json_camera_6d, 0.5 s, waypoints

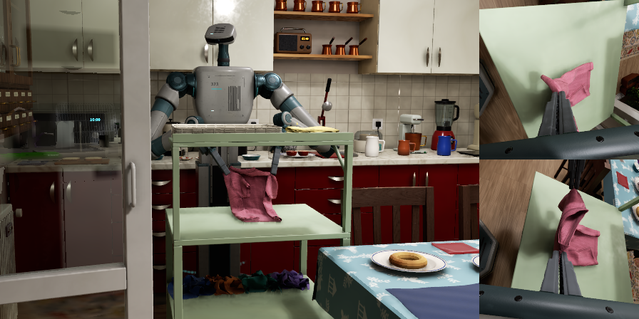R -57 56 2350, 55 83 -12, 14 -23 -96, 4. L 149 56 2363, -18 91 -36, 17 -33 -93, 2. Base. Camera 1301, 1 -99 -12
{"right": {"position": [-0.057, 0.056, 2.350], "rotation": [0.823, -0.517, 0.236, 0.135, -0.226, -0.965], "gripper": 0.004}, "left": {"position": [0.149, 0.056, 2.363], "rotation": [0.968, 0.232, 0.093, 0.168, -0.330, -0.929], "gripper": 0.002}, "base": [0.000, 0.000, 0.000]}

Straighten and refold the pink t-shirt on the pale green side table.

{"right": {"position": [-0.072, 0.153, 2.427], "rotation": [0.691, -0.402, 0.601, 0.116, -0.759, -0.641], "gripper": 0.000}, "left": {"position": [0.136, 0.149, 2.448], "rotation": [0.959, 0.260, -0.114, 0.122, -0.739, -0.663], "gripper": 0.001}, "base": [0.000, 0.000, 0.000]}
